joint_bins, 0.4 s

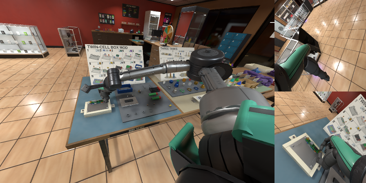R joints 121 58 -120 118 56 -59 75, 534 -194 36, 5 1 -100, 100 -4 5, 1, tips 18 35 106, 19 57 108, 7 44 68, -10 41 60, -22 41 54. L joints 109 68 -61 106 69 -112 58, 477 359 298, 0 0 -100, -85 -53 0, 96, tips 15 12 123, 21 -106 124, 4 -106 125, -13 -107 122, -28 -104 102. Torso joints 233. Base. Head -40 30. Camera 130 -59 400, 59 -56 -59, -64 -76 9

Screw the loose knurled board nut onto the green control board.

128 128 128 128 128 128 128 0 120 131 128 135 125 128 128 128 129 128 128 129 129 127 129 128 128 128 128 128 128 128 255 128 128 128 128 128 128 128 128 128 128 128 128 128 128 128 128 128 128 128 128 128
